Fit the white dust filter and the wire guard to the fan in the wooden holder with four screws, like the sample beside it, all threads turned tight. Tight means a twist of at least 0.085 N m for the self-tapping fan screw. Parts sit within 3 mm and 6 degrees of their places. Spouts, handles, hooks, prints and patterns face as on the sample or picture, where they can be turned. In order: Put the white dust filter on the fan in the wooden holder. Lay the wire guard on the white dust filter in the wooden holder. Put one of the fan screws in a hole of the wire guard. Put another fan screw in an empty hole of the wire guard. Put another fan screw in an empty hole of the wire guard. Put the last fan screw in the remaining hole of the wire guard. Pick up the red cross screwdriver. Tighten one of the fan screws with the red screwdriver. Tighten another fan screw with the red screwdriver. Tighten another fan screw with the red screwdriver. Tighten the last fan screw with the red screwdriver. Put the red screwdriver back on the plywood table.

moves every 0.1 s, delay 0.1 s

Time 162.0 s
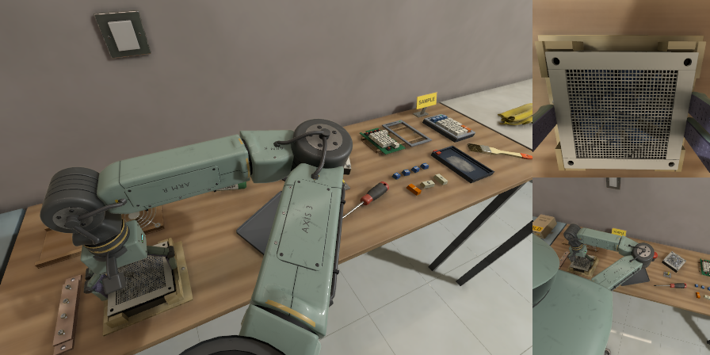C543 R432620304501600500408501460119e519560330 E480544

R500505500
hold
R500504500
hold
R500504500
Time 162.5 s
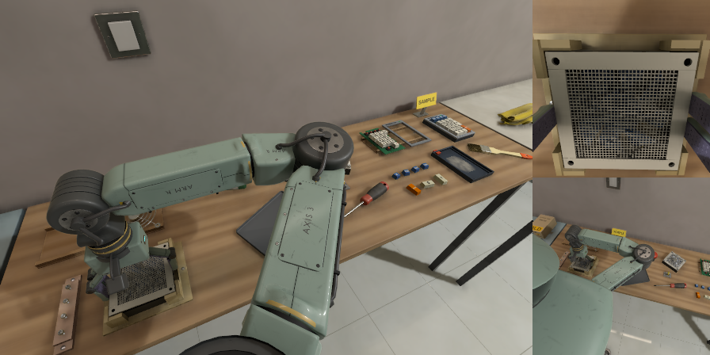C543 R432622304499600500408499460119e519561330 E480544

hold
hold
R499501500500500500510
R498500499
R497500499
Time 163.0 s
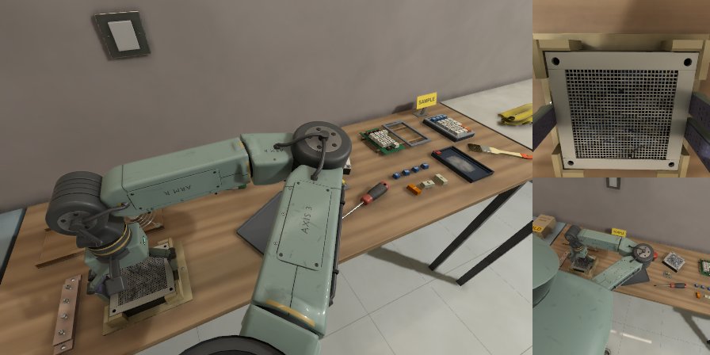C543 R432622304501600500408501460120e519561330 E480544

R497499499
R497498499499500503500
R497497499498500505500
R497497499498500506500
R497497499498500506500
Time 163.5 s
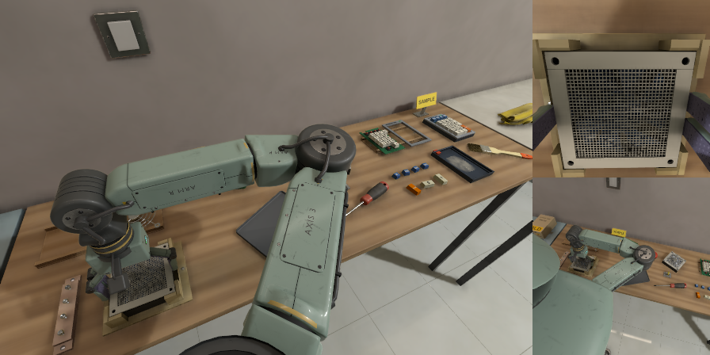C543 R432622304496600498408495460120e522563329 E480544

R498497499498500504500
R499498499
R500499500
R502499500
R502496501500500500500
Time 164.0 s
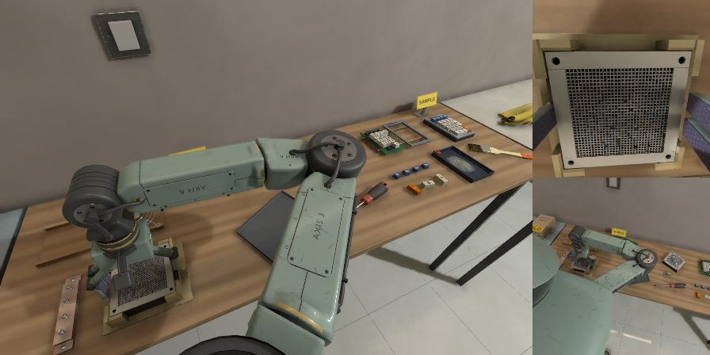C543 R433621304492600497409492460120e525564328 E480544

R501494501501500498500
R501492501502500496500
R500491500502500496500
hold
R500499500500500499500
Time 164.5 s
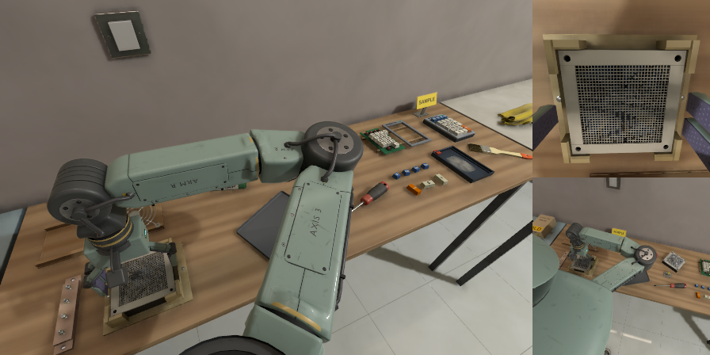C543 R433617304497600499408497460120e522560328 E480544

hold
hold
R497494507
R492489515
R485491527
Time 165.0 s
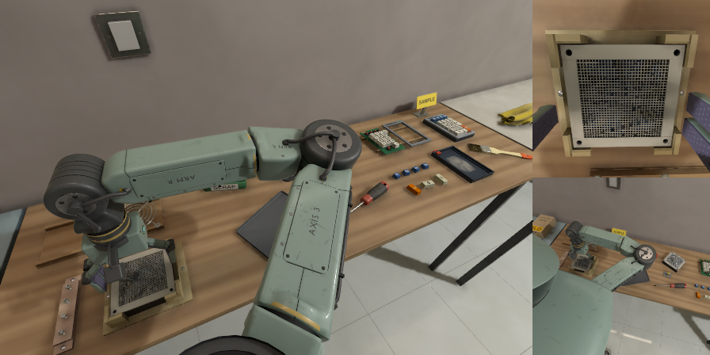C543 R431615307498600499408497460120e521559329 E480544

R480497537500500499500
R477500543
R476500544501500499500
R476499544
R476500544
